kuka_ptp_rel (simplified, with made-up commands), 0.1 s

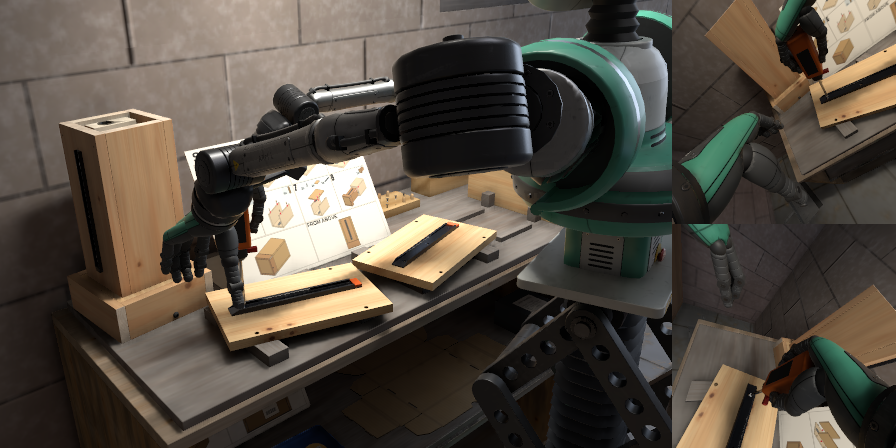R joints 86 -7 -87 63 66 -54 26, 514 232 1040, 4 2 -100, 66 75 4, 37, tips 15 19 124, 21 71 125, 5 71 125, -13 71 121, -28 89 109. L joints 34 110 -47 121 98 -33 3, 395 399 1039, -1 -1 -100, -97 26 1, 96, tips 15 12 123, 21 -106 124, 4 -106 125, -13 -107 122, -28 -104 102. Torso joints 341. Base. Camera -207 944 1454, 54 -75 -38, -82 -58 -3

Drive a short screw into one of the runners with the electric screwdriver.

R: PTP_REL {A1 -0.80, A2 -0.18, A3 1.31, A4 -1.62, A5 3.36, A6 0.28, A7 -7.59}
R: GRIP(22.5)
